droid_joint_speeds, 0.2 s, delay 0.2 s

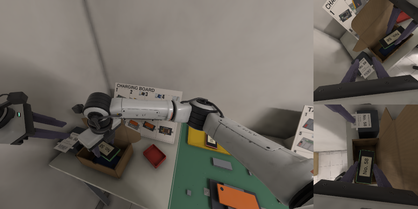R joints 79 3 -77 88 -113 87 39, 474 106 972, 23 22 -95, 68 -74 0, 58. L joints 54 51 -31 105 -107 90 -35, 551 250 1048, 43 -32 -85, -88 -36 -31, 52. Torso joints 395. Base. Head -18 35. Camera 154 -27 1381, 78 -25 -57, -31 -95 0

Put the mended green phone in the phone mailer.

[0.00, 0.00, 0.00, 0.00, 0.00, 0.00, 0.00, 0.62, 0.00, 0.00, 0.00, 0.00, 0.00, 0.00, 0.00, 0.60, 0.000, 0.000, 0.000, 0.00, 0.00, 0.00]
